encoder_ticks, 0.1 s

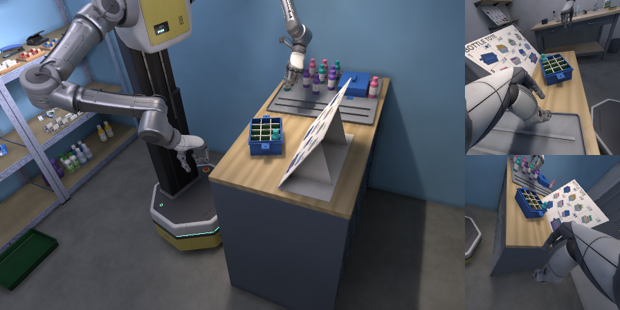R joints 35 71 -55 108 94 -43 -40, 551 -326 981, 0 0 -100, 34 94 0, 31, tips 13 18 134, 16 83 135, 7 47 80, -11 44 71. L joints 39 81 -72 109 123 -29 -38, 465 339 963, -25 -27 -93, -67 74 -4, 16, tips 15 -28 134, 17 -74 135, 6 -47 79, -11 -43 71. Torso joints 913. Base. Camera 1272 -845 1700, -56 54 -62, 75 66 -11
2444,2860,1423,3274,3121,1556,1592,31,13,18,134,16,83,135,7,47,80,-11,44,71,2494,2973,1229,3294,3452,1722,1610,16,15,-28,134,17,-74,135,6,-47,79,-11,-43,71,913,0,0,2048

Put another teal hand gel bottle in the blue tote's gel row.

2445,2860,1423,3274,3120,1555,1593,31,13,18,134,16,83,135,7,47,80,-11,44,71,2453,3041,1232,3323,3468,1747,1515,16,15,-28,134,16,-74,135,6,-47,79,-11,-43,71,913,0,0,2048
